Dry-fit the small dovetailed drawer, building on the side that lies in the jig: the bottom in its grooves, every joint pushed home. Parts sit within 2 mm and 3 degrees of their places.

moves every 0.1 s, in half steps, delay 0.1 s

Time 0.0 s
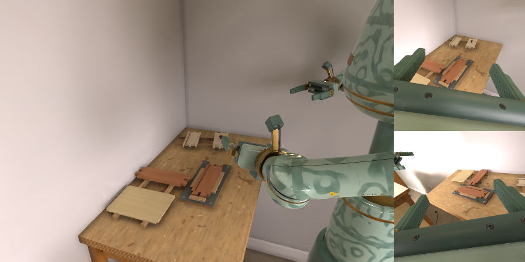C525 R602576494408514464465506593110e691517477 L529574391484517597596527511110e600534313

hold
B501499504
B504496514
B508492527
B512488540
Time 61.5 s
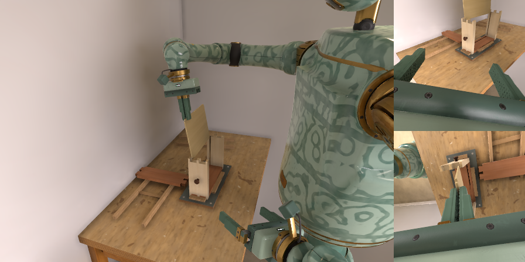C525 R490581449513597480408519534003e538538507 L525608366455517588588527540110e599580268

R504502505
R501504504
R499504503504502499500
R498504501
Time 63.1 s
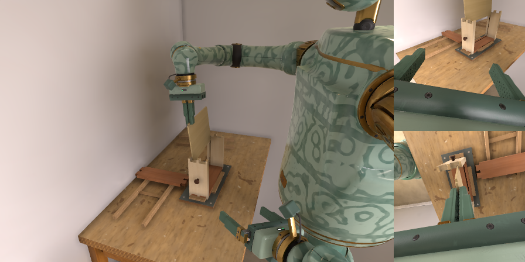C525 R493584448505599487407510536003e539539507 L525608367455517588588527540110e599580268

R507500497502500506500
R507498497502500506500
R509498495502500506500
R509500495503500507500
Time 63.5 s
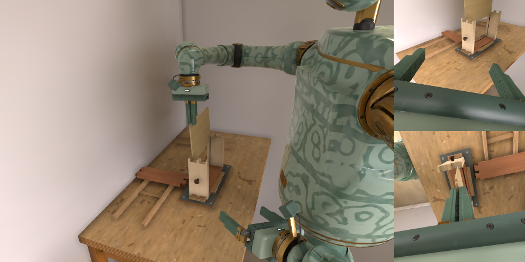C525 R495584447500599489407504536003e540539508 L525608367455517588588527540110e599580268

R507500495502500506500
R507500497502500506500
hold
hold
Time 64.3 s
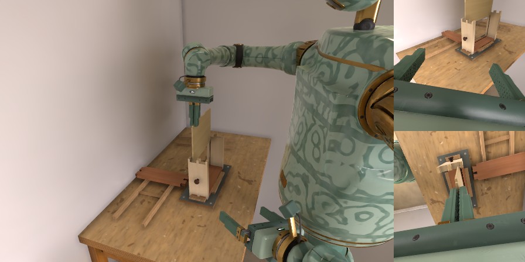C525 R496589446496599491407499536003e541542509 L525608367455517588588527540110e599580268

R500558500
R500556500
R502556499
R502556499
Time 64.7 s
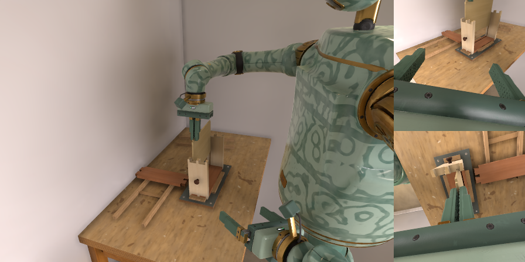C525 R496602446496599491407499536003e542548509 L525608367455517588588527540110e599580268

R502554499
R501540502498500501500
R501526504494500502500
R501514504
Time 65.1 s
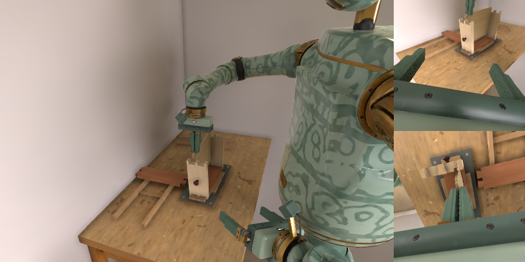C525 R496612446496599490407499536003e543552508 L525608367455517588588527540110e599580268

R502508499
R499506498
R500506500
R501504504
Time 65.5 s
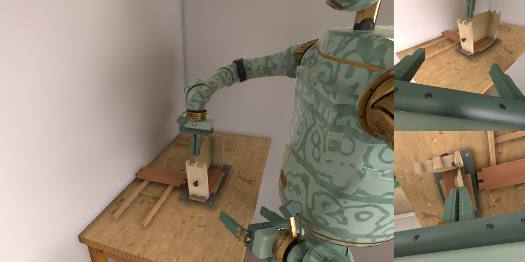C525 R496614446495599489407499536003e544553509 L525608367455517588588527540110e599580268

R505502507
R503502503
R499504498504500499500
R499504496
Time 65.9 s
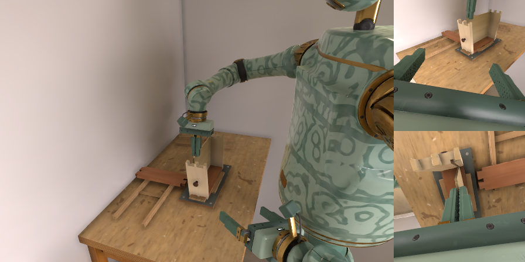C525 R497615447495599489407499536003e544554509 L525608367455517588588527540110e599580268

R498504494504502499500
R499506496
R500508496
hold
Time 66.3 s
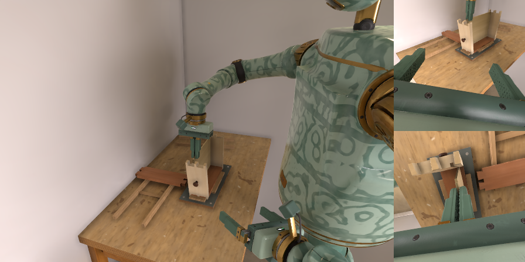C525 R496616446496600491407499536003e543554508 L525608367455517588588527540110e599580268

hold
hold
R499504498500500500540
R499504498500500500540
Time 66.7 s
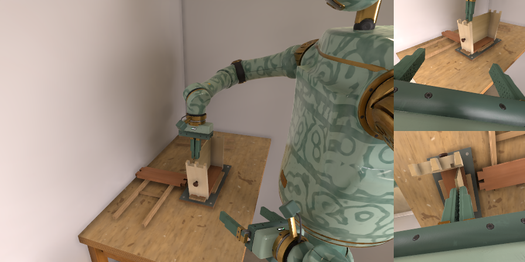C525 R496617446496600492407499536003e542554507 L525608367455517588588527540110e599580268

R500504500498500501540
R500500500498500501517
hold
hold
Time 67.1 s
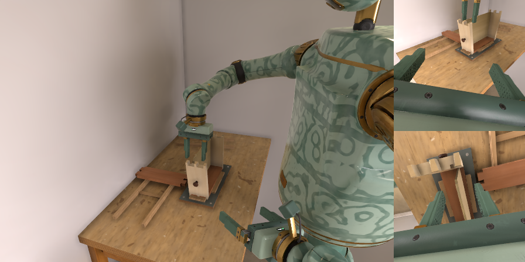C525 R496617446496600491407499536050e542555507 L525608367455517588588527540110e599580268

R500496500
R500494500
R500484500
R500470500
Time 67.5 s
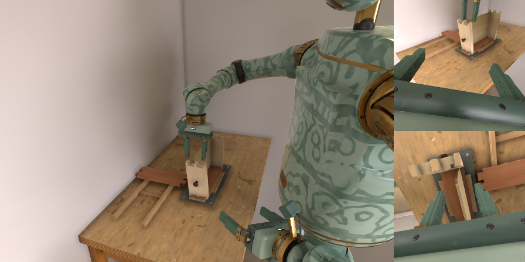C525 R496616446496600491407499536050e542554507 L525608367455517588588527540110e599580268

R500454500
R501440502
R501440502
R502450499
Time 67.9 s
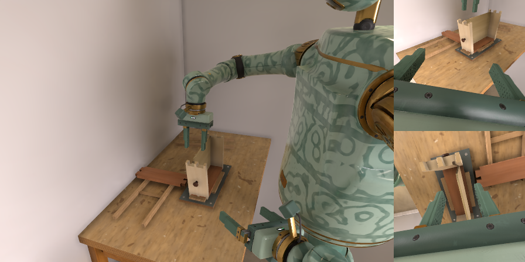C525 R496604446495599491407499537050e542548509 L525608367455517588588527540110e599580268

R500468500
R500486500
hold
hold
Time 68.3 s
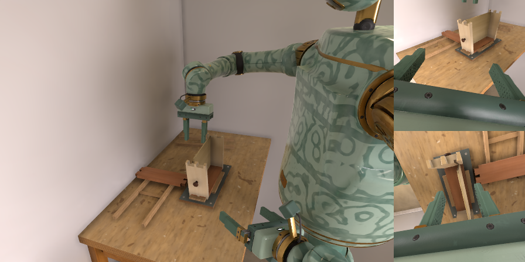C525 R496600446496599491407499536050e541546509 L525608367455517588588527540110e599580268

R500508500500500500485
R500518500
R501528502
R501538504
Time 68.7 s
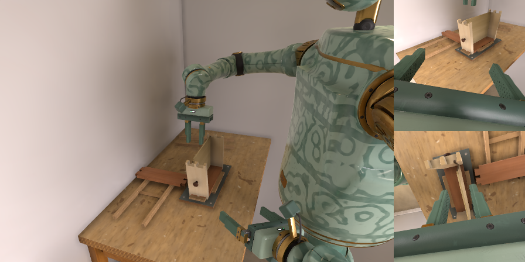C525 R496602446496599491407499536035e541547509 L525608367455517588588527540110e599580268

R500544504
R501544502500498500500
R500536500
R500528500
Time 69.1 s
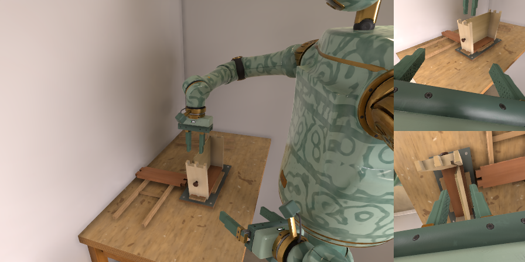C525 R496613447496600491407500536035e542552508 L525608367455517588588527540110e599580268

R500518500
R501512502
R501506502
hold
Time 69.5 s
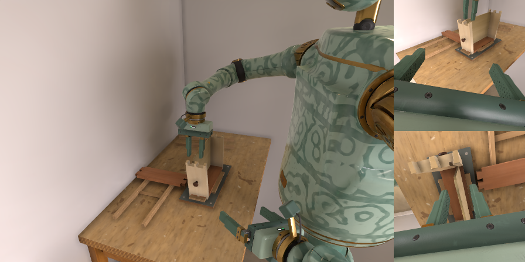C525 R496616447496600491407499536035e543554508 L525608367455517588588527540110e599580268

hold
R500498500500500500465
hold
hold
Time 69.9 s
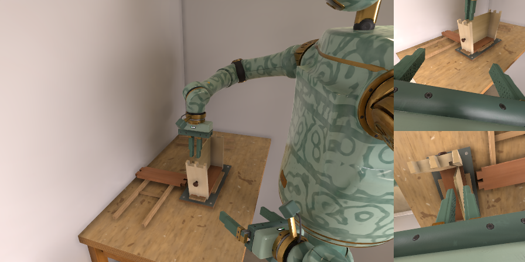C525 R496616447496600491407499536003e543554508 L525608367455517588588527540110e599580268

hold
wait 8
R501490497498500501500
R500484496
R499490496
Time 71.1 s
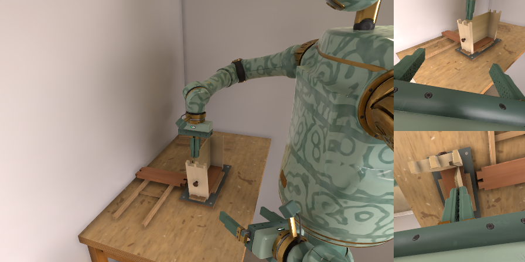C525 R496615447496599491407500536003e543553508 L525608367455517588588527540110e599580268

R499502498
R499506498
R500506500
R501504502
